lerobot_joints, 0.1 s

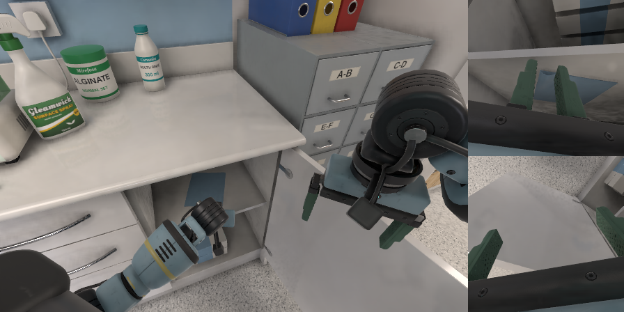R joints 119 20 -73 104 -91 106 -98, 472 -52 887, 0 0 -100, 0 100 0, 110. L joints 47 15 -23 94 -3 -78 44, 572 248 573, 49 18 -85, -35 94 0, 22. Torso joints 297. Head 24 41. Camera 224 35 1205, 69 31 -66, 41 -91 0
{"right_j1.pos": 119.4, "right_j2.pos": 20.4, "right_j3.pos": -73.4, "right_j4.pos": 103.6, "right_j5.pos": -90.8, "right_j6.pos": 105.6, "right_j7.pos": -97.6, "right_grip.pos": 100, "left_j1.pos": 47.5, "left_j2.pos": 14.6, "left_j3.pos": -22.8, "left_j4.pos": 94.1, "left_j5.pos": -2.7, "left_j6.pos": -77.7, "left_j7.pos": 44.2, "left_grip.pos": 20, "t1.pos": 296.6, "pan.pos": 24.4, "tilt.pos": 41.2}

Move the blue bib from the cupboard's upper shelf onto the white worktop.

{"right_j1.pos": 119.4, "right_j2.pos": 20.4, "right_j3.pos": -73.3, "right_j4.pos": 103.6, "right_j5.pos": -90.8, "right_j6.pos": 105.6, "right_j7.pos": -97.6, "right_grip.pos": 100, "left_j1.pos": 52.2, "left_j2.pos": 15.0, "left_j3.pos": -20.9, "left_j4.pos": 85.7, "left_j5.pos": -2.9, "left_j6.pos": -71.1, "left_j7.pos": 43.7, "left_grip.pos": 20, "t1.pos": 296.6, "pan.pos": 24.4, "tilt.pos": 41.2}
